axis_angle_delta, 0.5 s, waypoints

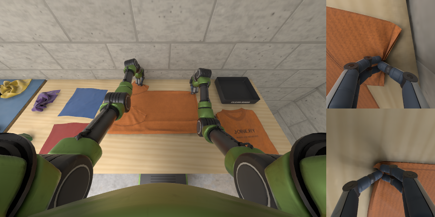R 708 -249 15, -9 -2 -100, -97 -21 9, 0, tips 0 -5 140, 12 7 143, -12 8 143. L 799 195 15, -8 4 -100, 90 -42 -9, 0, tips 0 2 139, 12 -7 144, -12 -6 143. Base. Head 0 58. Camera 105 0 721, 53 0 -85, 0 -100 0

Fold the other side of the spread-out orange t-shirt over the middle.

right position: -0.4 0.0 -0.1; thumb: 0.0 1.4 -0.7; index: 0.0 -1.3 -0.5; middle: 0.0 -1.3 -0.5
left position: -0.4 0.2 0.0; rotation: -0.02 1.00 0.09 0.1; thumb: 0.0 -1.2 -0.6; index: 0.0 1.4 -0.5; middle: 0.0 1.2 -0.5
